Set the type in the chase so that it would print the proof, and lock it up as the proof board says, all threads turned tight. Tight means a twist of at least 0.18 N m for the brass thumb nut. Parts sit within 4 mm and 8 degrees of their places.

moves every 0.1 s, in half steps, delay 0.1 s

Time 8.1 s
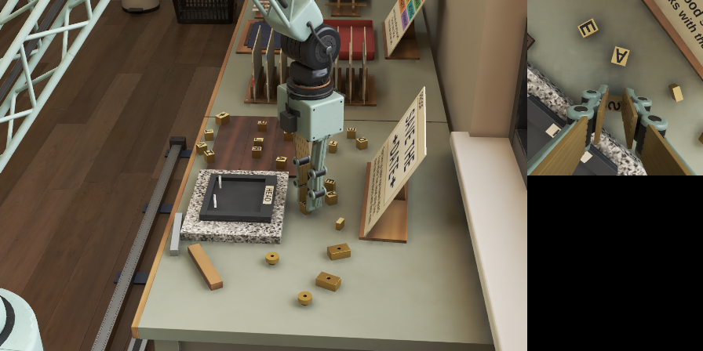C531 R523718602500600500553500415020e462542556

R473464494500476502500
R452474486500458502500
R437478482500442500500
R427482480498432500500
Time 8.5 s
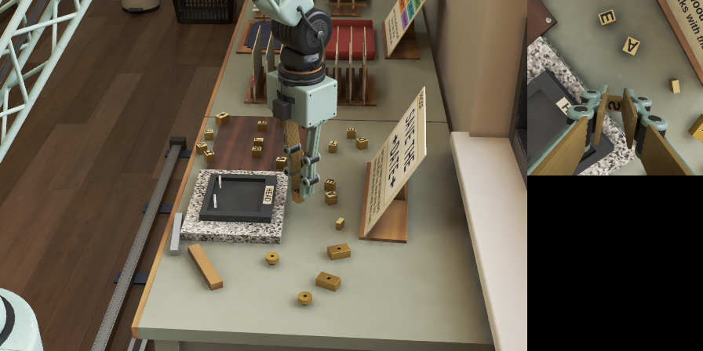C531 R515711600501600501572500431020e454535552

R424482478496430503500
R429484479499436504500
R437486482499444504500
R454490488498458502500
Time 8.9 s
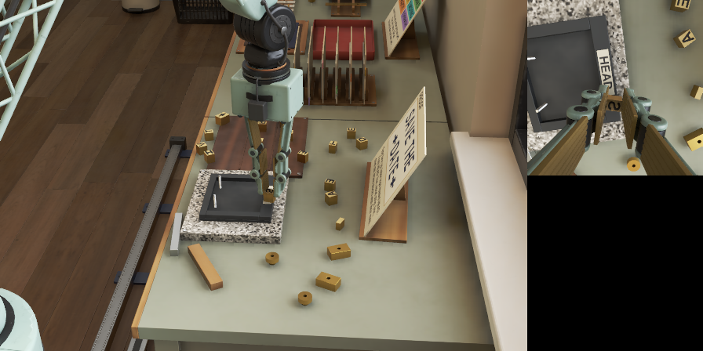C531 R500708595501600501597499474020e443528548

R471494492498474502500
R487496496499488504500
hold
hold
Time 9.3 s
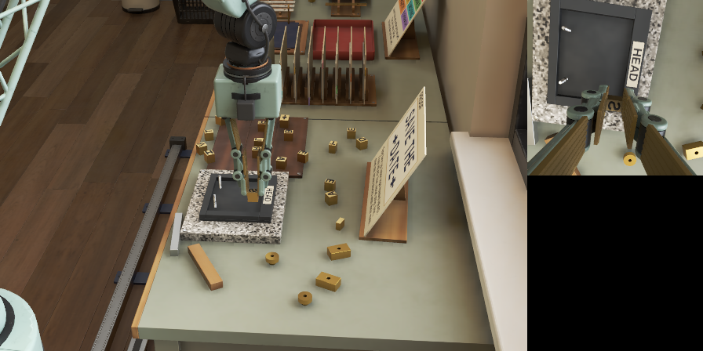C531 R494706594500600500600500491020e441527547

R500500500500500500500
hold
R500506500
R500520500
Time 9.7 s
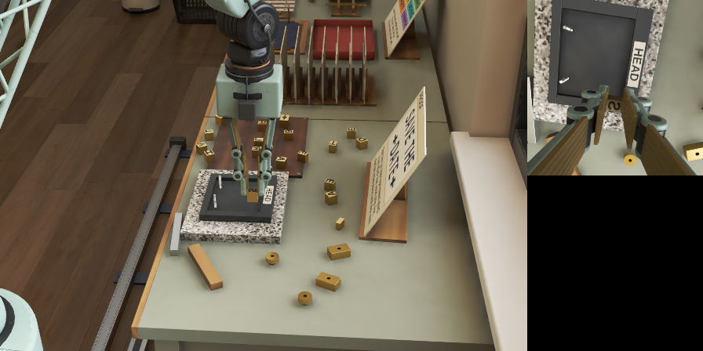C531 R494706594500600500600500491020e442527548

R500530500
R500528500
R502520500
R502514498
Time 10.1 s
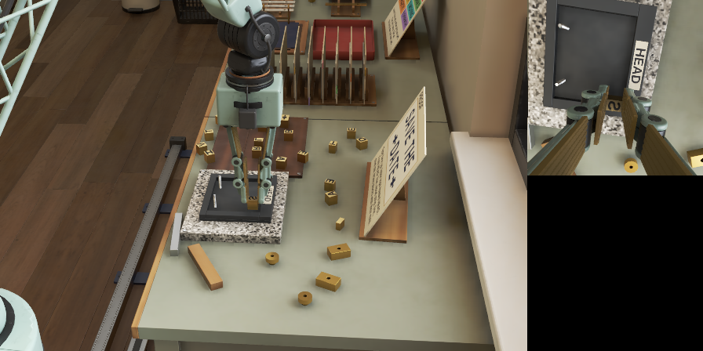C531 R494712594500600500600500491020e445530550

R501508496
R505504495
R505502495
hold
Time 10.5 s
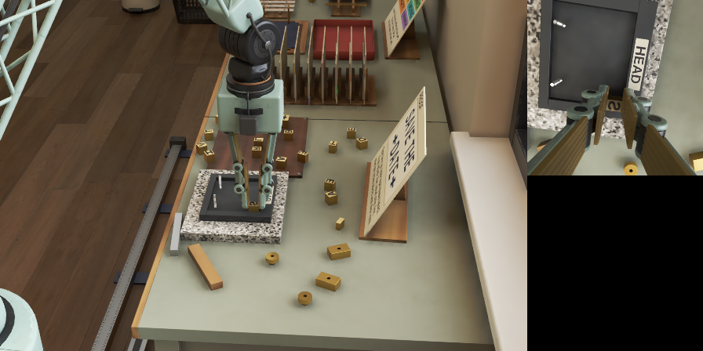C531 R495714593500600501600500491020e446530550

hold
R500500498498500498510
R500500498498500500509
hold
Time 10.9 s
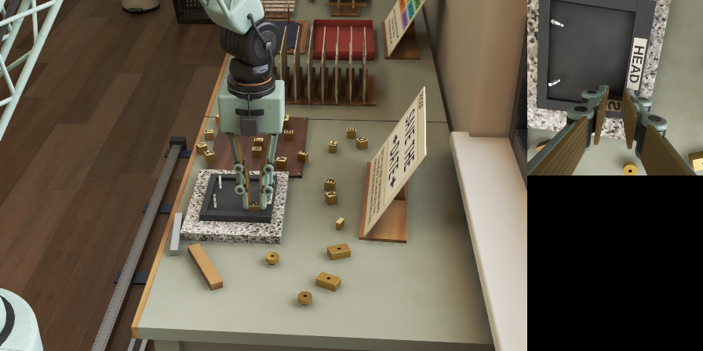C531 R495714593500600500600500491024e446530551

hold
hold
hold
R500482500
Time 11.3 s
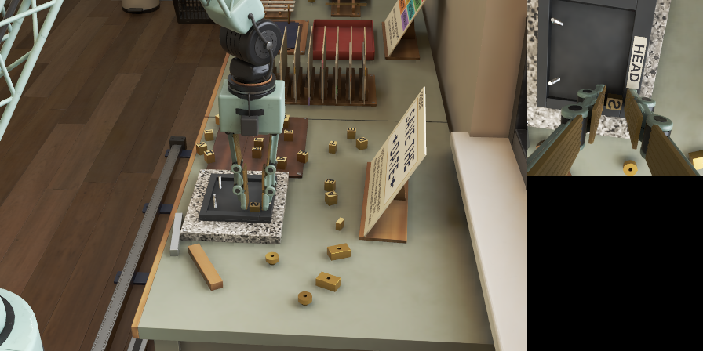C531 R495714593500600500600500491029e446531551

R502464502500502500500
R510466503500518500500
R521484505500536500500
R531496508500556500500
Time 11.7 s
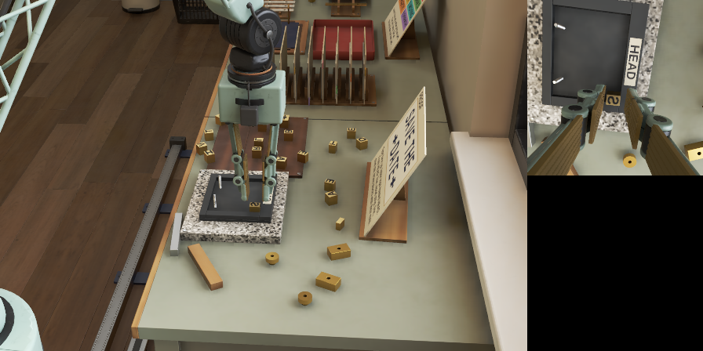C531 R497708593500600500598500482029e444528548

R540500511500570500500
R544506512500578500500
R544506510500578500500
R544502510500578498500
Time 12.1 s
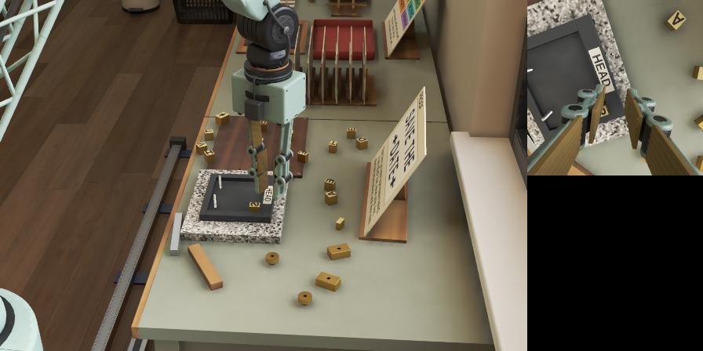C531 R505708595499600500575500434029e449532549

R544504512500578498500
R544504512500576498500
R544504512502576498500
R542504510502578498500
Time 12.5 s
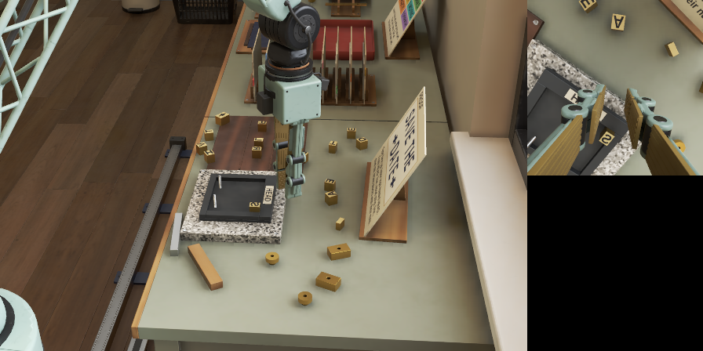C531 R515709598499600499526500403029e455536551

R544504510500578498500
R544502512500578498500
R544504512502576498500
R544504512502576498500
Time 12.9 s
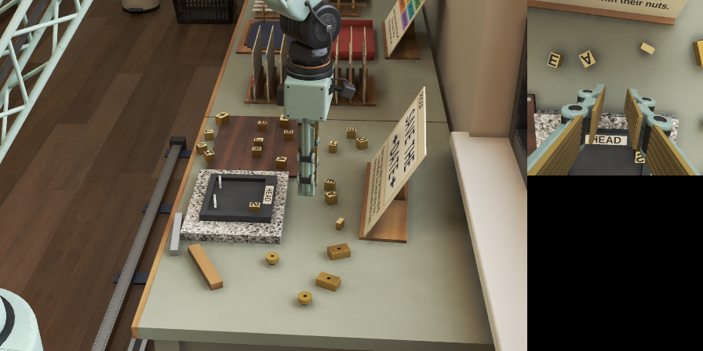C531 R524710601499600499467499406029e460540553

R544504510500578498500
R542504510500576498500
R540504511502572498500
R531500508502556498500
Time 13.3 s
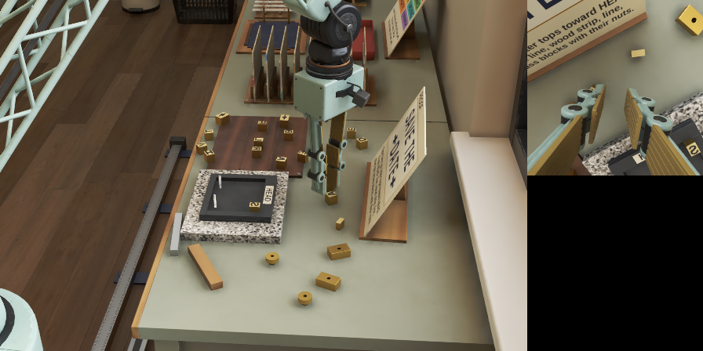C531 R534711603499600499421499439029e466544554

R521502505500536498500
R511502505500518498500
hold
hold
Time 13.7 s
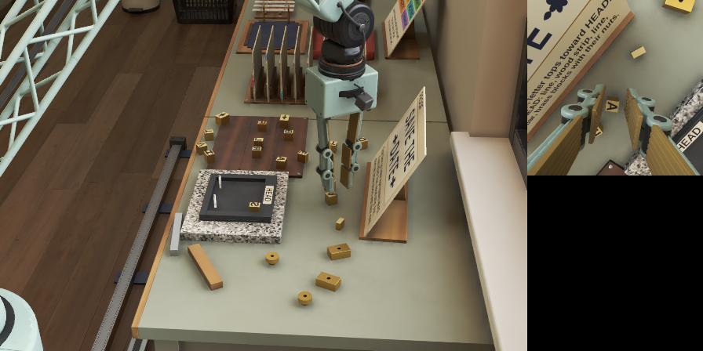C531 R538711604499600499408499460029e467546555

R495510509
R492522515
R493534519
R494536517
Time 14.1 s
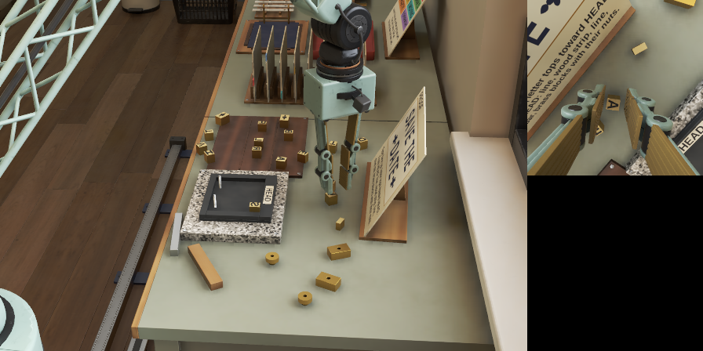C531 R536714606500600500408500460029e468548557

R495532511
R498524502
R500512498
R500506500
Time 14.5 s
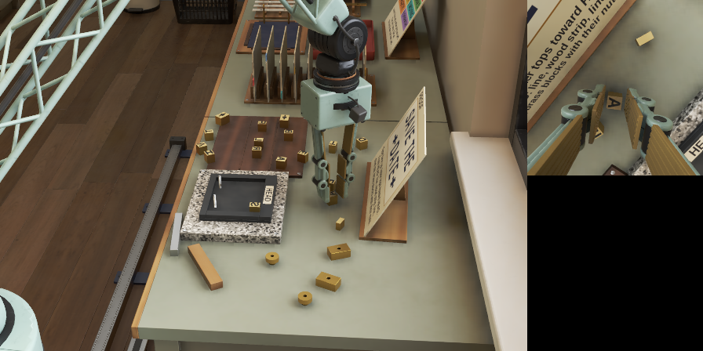C531 R536720608500600499408500460029e470551560

R500502500
hold
R500500500502500500483
hold
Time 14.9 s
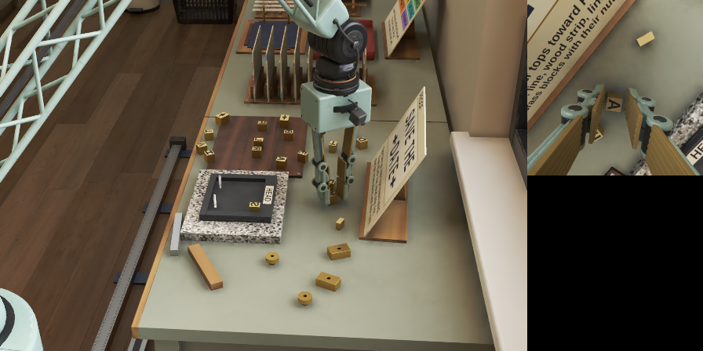C531 R536721608500600500408500460029e470551560

R500500500500500500500
hold
hold
hold
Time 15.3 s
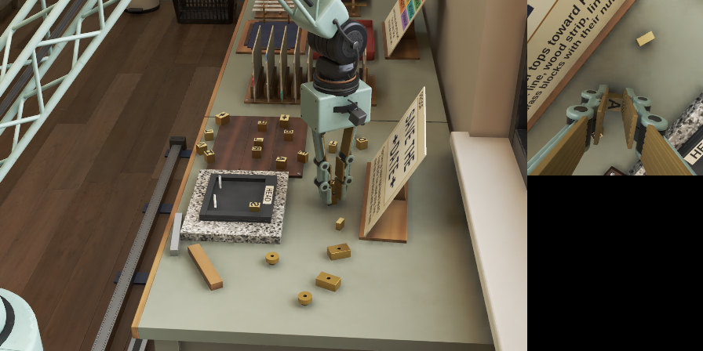C531 R536721608500600500409500460020e470551560

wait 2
R500480500
R498462500500496500500
R490458497500480500500
R479472495500462500500
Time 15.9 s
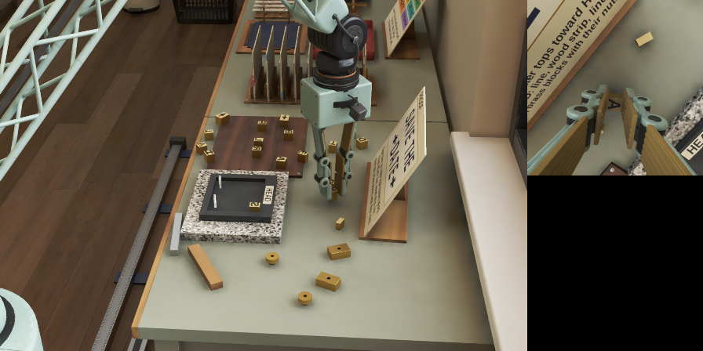C531 R535715608500600500410501457020e467547557

R469482492500444500500
R460486491498430500500
R458494490498424502500
R458494490498424502500
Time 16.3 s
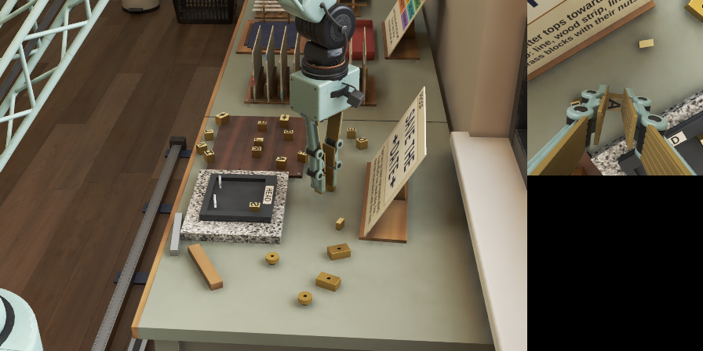C531 R527712606501600500444501417020e461542556

R458492490498424502500
R456492490498424502500
R458492490498422502500
R458492490500422502500
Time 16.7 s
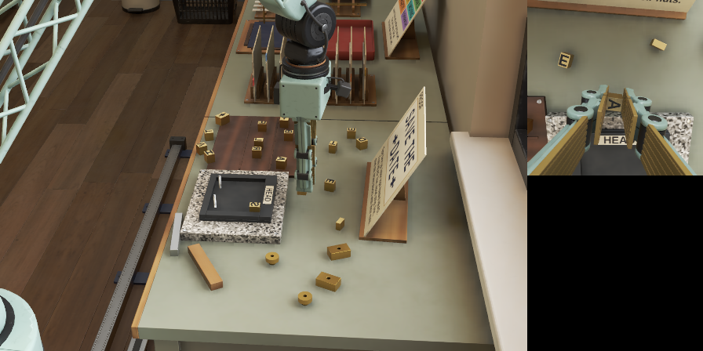C531 R519710604501600500492500400020e456538554

R458494488500424502500
R458492490498424502500
R458492490498422502500
R456494490498422502500
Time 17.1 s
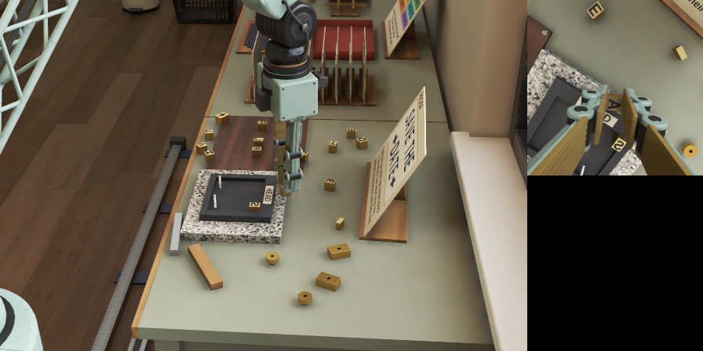C531 R510709602501600500549500413020e450534552

R458492490500424502500
R458492490500424502500
R458494490498424502500
R460494491498428500500
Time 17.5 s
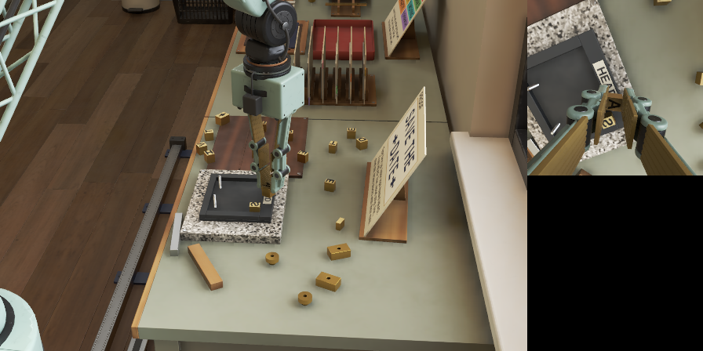C531 R501708599500600500589500455020e445530551

R469494492498444500500
R481496495500464502500
R492498497501482504500
R498498498500494502500
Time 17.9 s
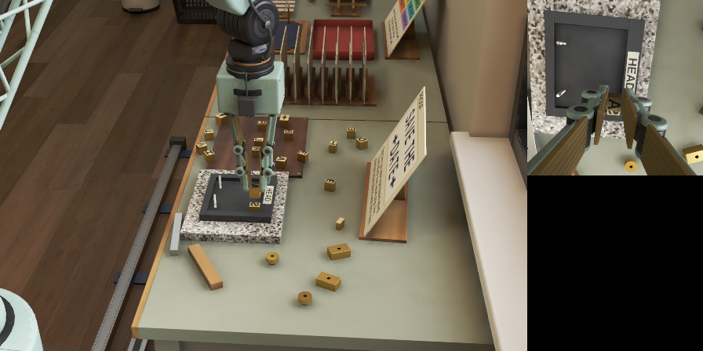C531 R495707598500600500599500490020e442528550

hold
R500500500
R500502500
R500514500
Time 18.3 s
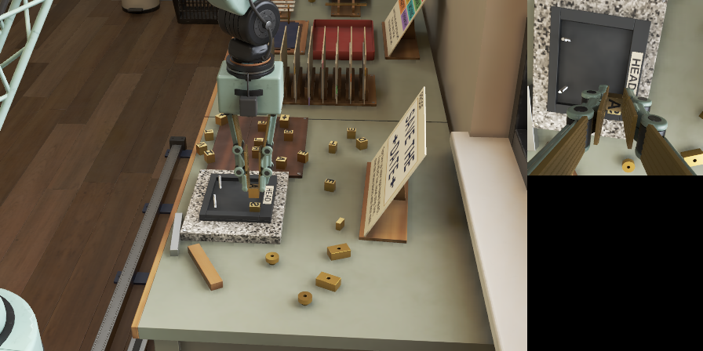C531 R495707598500600500600500491020e442528550

R500526500
R500530502
R500524500
R500516500
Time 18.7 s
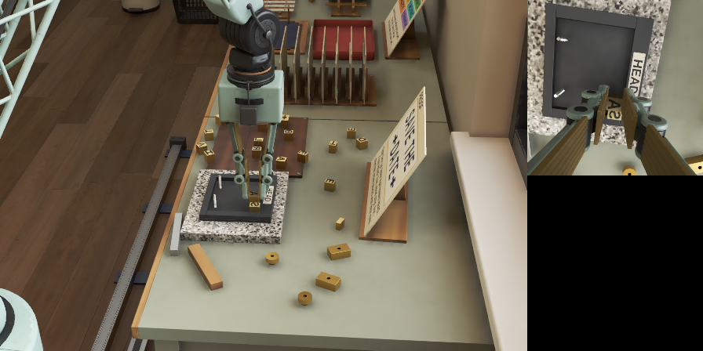C531 R495712598500600500600500491020e445531552

R502510498
R503506495
R505504493
R503502495
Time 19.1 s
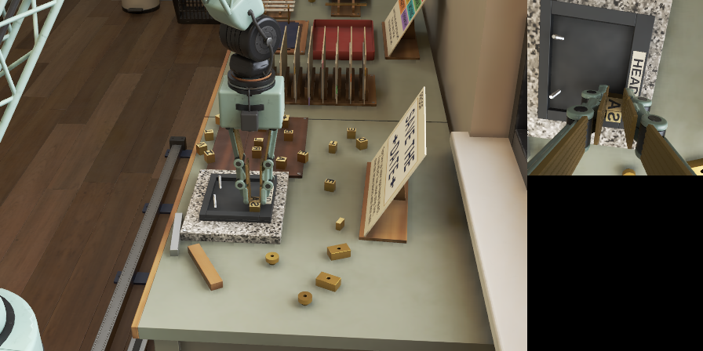C531 R495714597500600500600500491020e446531553

hold
hold
hold
R502500498498500500510
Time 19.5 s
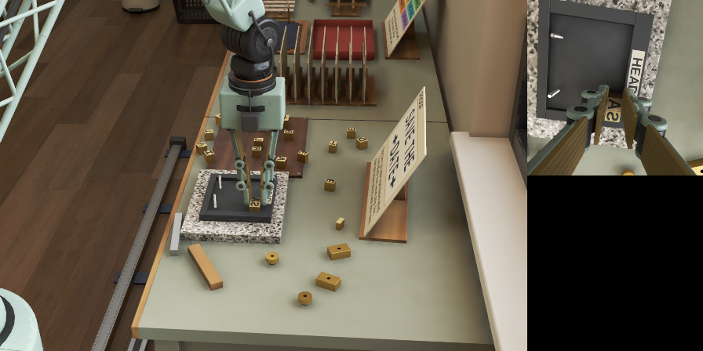C531 R495714597500600500600500491020e446531553

R502500498500500500509
hold
hold
hold
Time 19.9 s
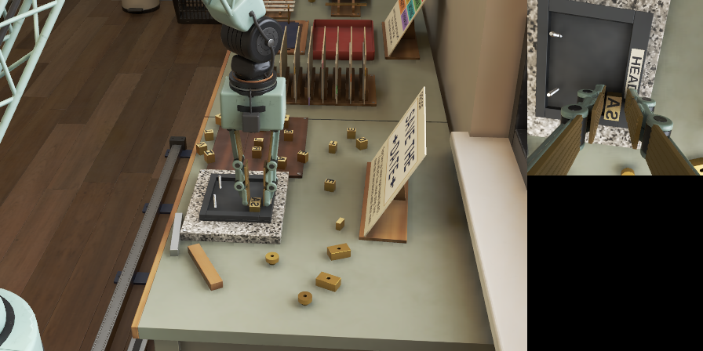C531 R496714596500600500600500491029e446531553

hold
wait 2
R498482500
R498464502500502500500
R494466513500516500500
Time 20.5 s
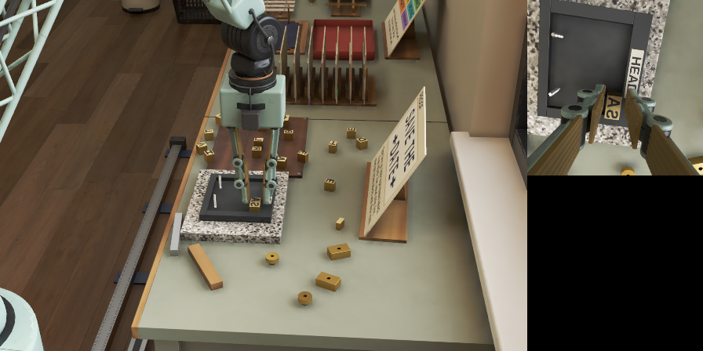C531 R495710597500600500600500490029e444530551

R488482530500532500500
R478496545498550500500
R471500556500564500500
R472504562500568500500
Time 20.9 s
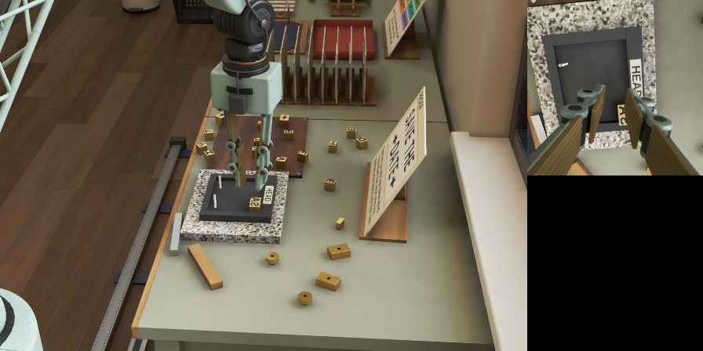C531 R491708606501600500590499456029e440529555

R472504562500570502500
R470504565502570502500
R470502563502570500500
R470502563502570500500
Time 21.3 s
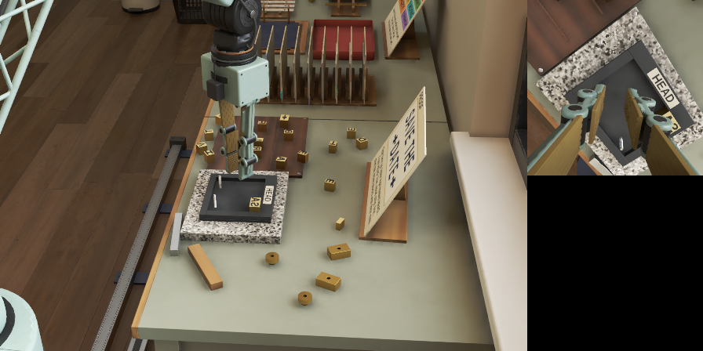C531 R484709621501600498550498413029e437532563

R472504562504570499500
R470504563504570501500
R470502561502570502500
R472504562502570502500
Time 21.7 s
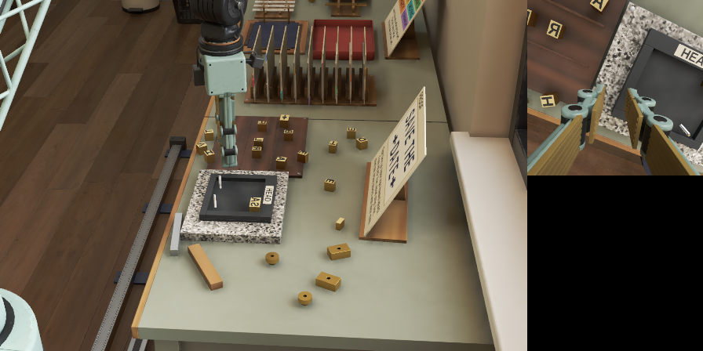C531 R477709634500600499498499400029e433535571

R470504563502570500500
R470504563504570499500
R470504563504570499500
R472504560502570502500
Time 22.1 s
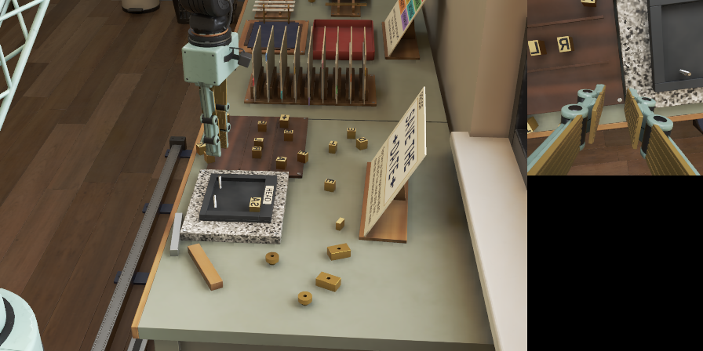C531 R472710646501600499453499412029e430539579

R472504562502570502500
R472502560504568499500
R476502550504556499500
R485502534502538500500
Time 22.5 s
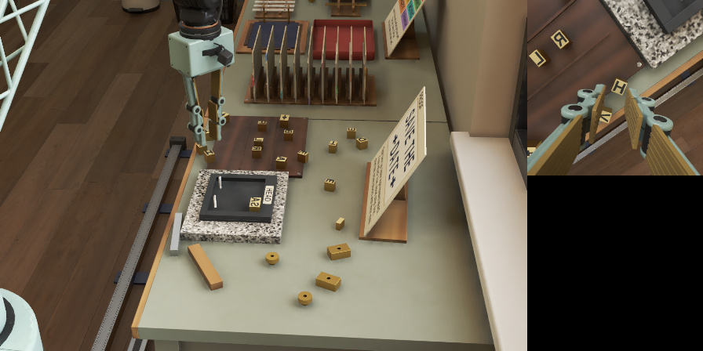C531 R466711659501600499417500444029e426543586

R492502517502520502500
hold
hold
hold
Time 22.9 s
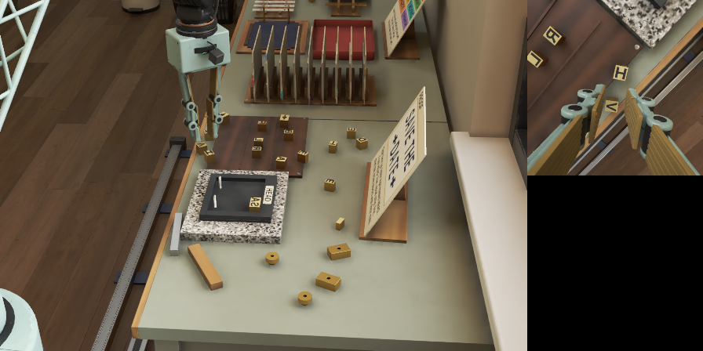C531 R465711661500600500412500452029e426543587

R497510508
R494522517
R491534519
R492536515500498500500
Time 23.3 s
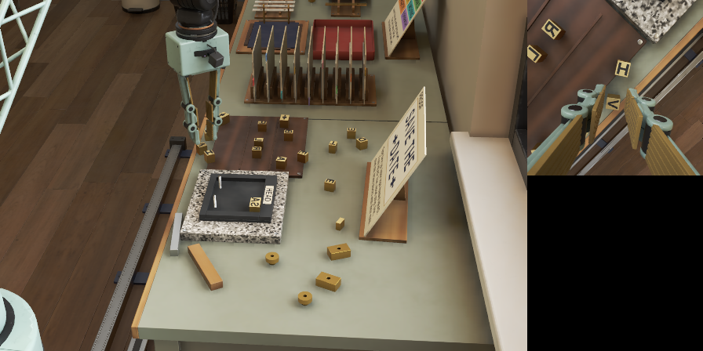C531 R464715664500600500412500452029e427546590

R495532511
R499524504
R500514500
R500506498
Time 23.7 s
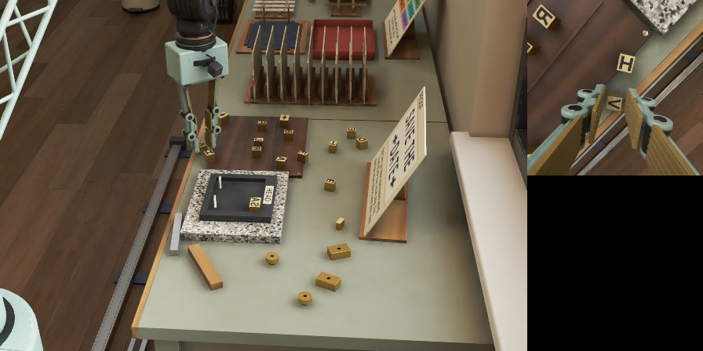C531 R463721665500600500413500451029e427550594

hold
R500500500
hold
R500500500500500500483
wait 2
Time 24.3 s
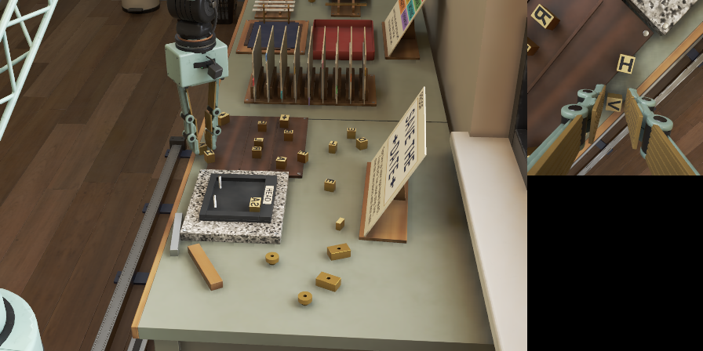C531 R463721665500600500413500451029e427549593

hold
hold
hold
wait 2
R500480500
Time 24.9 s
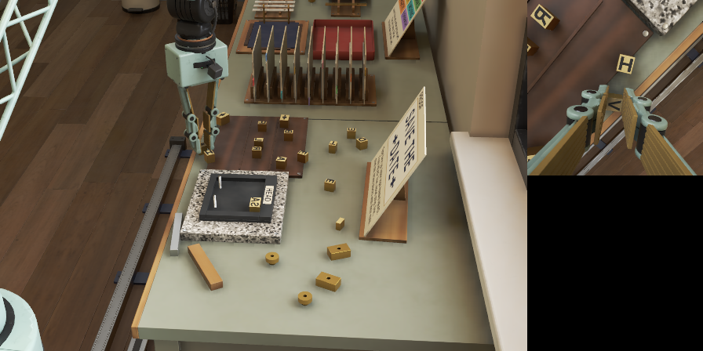C531 R463721665500600500413500451020e427549593

R502460498500498500500
R506444487500486500500
R515446474500470500500
R522458457500450500500
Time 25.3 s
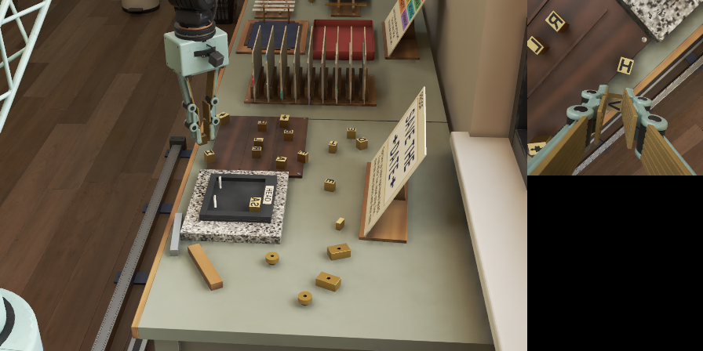C531 R464710662500600500419501441020e426543587

R529476446498436500500
R530488439498432500500
R530488439498430500500
R530488439498430500500
